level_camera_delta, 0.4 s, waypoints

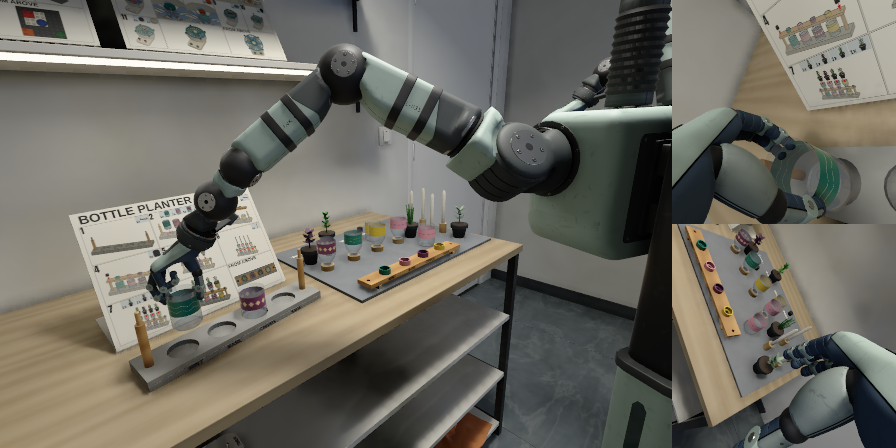R 612 85 988, 0 100 1, -91 -1 41, 81, tips 13 -10 103, 18 89 104, 3 90 105, -11 90 102. L -304 289 578, 1 100 0, 100 -1 5, 47, tips 13 -6 105, 20 -65 105, 5 -66 105, -8 -36 47. Base. Camera 1218, -2 28 96, 100 5 0

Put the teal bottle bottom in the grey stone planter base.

R501500500500501500500 L488539490500491500486t500486499i499508499m500507498r500500500 B500500500
